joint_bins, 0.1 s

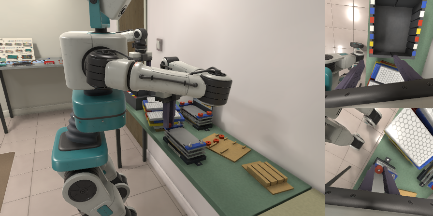R joints 82 29 -88 125 -97 92 -24, 321 -73 85, 1 0 -100, 87 49 1, 24. L joints 92 85 -77 134 101 -101 -19, 300 335 177, 0 0 -100, 94 35 0, 91. Torso joints 345. Base. Camera 2 -863 500, 32 87 -37, 94 -33 2

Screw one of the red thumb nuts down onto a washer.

126 128 130 129 126 130 173 36 128 128 128 128 128 128 128 181 128 128 128 128
